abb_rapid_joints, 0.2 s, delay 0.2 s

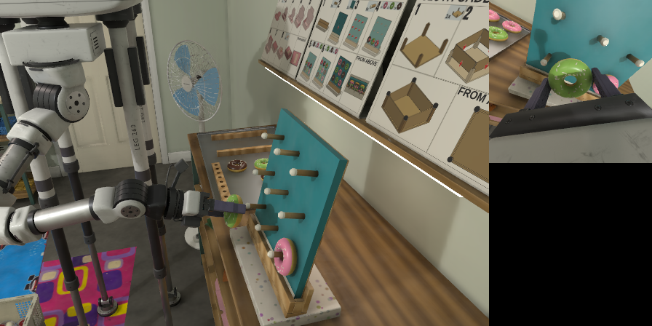R joints 37 59 -95 123 -100 32 -58, 555 404 971, -8 95 -32, 76 27 60, 77. Torso joints 688. Base. Camera 1241 321 1430, -89 15 -44, 17 98 -2
MoveAbsJ [37.0,59.3,-95.2,123.1,-99.9,32.4,-58.4], vmax, fine, tool0;
g_MoveTo 77.5;
Set_torso [688.3];
Set_base [0.0,0.0,0.0];

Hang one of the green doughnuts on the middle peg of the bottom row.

MoveAbsJ [34.4,54.1,-95.2,113.5,-88.6,27.7,-76.5], vmax, fine, tool0;
g_MoveTo 75.4;
Set_base [0.1,0.0,0.0];
